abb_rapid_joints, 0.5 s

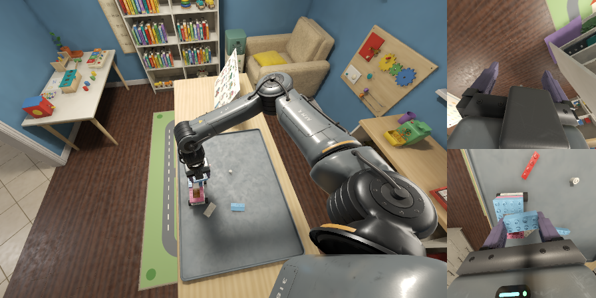R joints 82 44 -104 102 -73 -9 6, 453 -234 138, 0 0 -100, -62 -78 0, 62. L joints -12 109 -51 105 -25 5 101, 207 611 98, 0 0 -100, 0 -100 0, 94. Torso joints 562. Base. Head -55 58. Camera 200 -56 831, 31 -44 -85, -82 -58 0
T_ROB_R: MoveAbsJ [82.5,43.8,-103.6,101.8,-72.6,-9.0,5.8], vmax, fine, tool0;
T_ROB_R: g_MoveTo 62.3;
T_ROB_L: MoveAbsJ [-11.9,109.1,-50.9,105.2,-25.2,5.0,100.9], vmax, fine, tool0;
T_ROB_L: g_MoveTo 94.0;
Set_torso [561.6];
Set_base [0.0,0.0,0.0];
Set_head [-54.9,57.7];

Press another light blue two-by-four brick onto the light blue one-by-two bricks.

T_ROB_R: MoveAbsJ [80.8,39.1,-102.3,98.0,-72.8,-9.7,15.0], vmax, fine, tool0;
T_ROB_R: g_MoveTo 52.3;
T_ROB_L: MoveAbsJ [-11.9,109.1,-50.9,105.2,-25.1,5.0,100.8], vmax, fine, tool0;
Set_base [-0.2,-0.1,0.0];
